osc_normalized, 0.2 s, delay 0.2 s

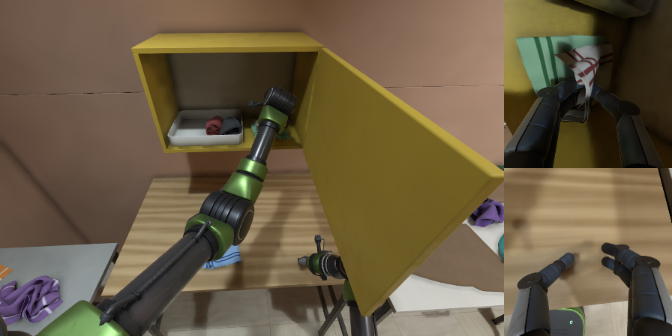R 555 -161 819, 61 0 -80, 18 -97 14, 39, tips 0 -29 146, 12 28 147, -12 27 147. L 896 40 1191, 56 10 -82, 81 14 57, 0, tips 0 8 147, 12 -7 148, -12 -8 148. Base. Head 7 39. Camera 120 10 1575, 77 10 -63, 13 -99 0

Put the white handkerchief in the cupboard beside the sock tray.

[0.000, 0.000, 0.000, 0.000, 0.000, 0.000, 0.38, 0.000, 0.000, 0.000, 0.000, 0.000, 0.000, 0.000, 0.000, 0.000, -0.024, -0.004, -0.033, -0.010, 0.067, 0.001, 1.00, 0.000, 0.000, 0.000, 0.000, 0.000, 0.000, 0.000, 0.000, 0.000, 0.000, 0.000, 0.000, 0.000, 0.000]
